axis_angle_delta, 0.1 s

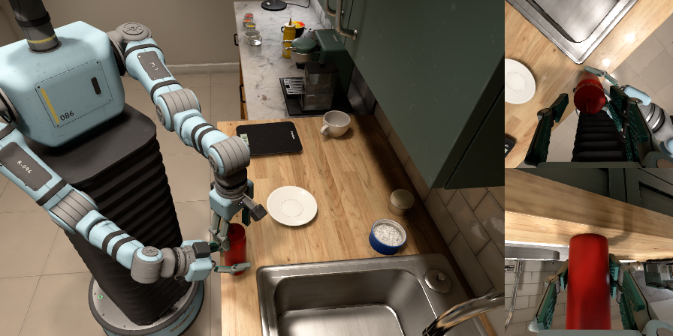R 547 57 957, 40 81 -44, -90 44 0, 54. L 543 50 1072, 0 1 -100, -3 -100 -1, 68. Camera 870 -276 1730, -46 54 -71, 76 65 0

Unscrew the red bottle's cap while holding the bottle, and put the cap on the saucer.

right position: 0.0 0.0 0.0; rotation: -0.64 0.22 0.74 0.1; gripper: 4.5
left position: 0.0 0.0 0.0; rotation: -0.06 -0.08 1.00 0.2
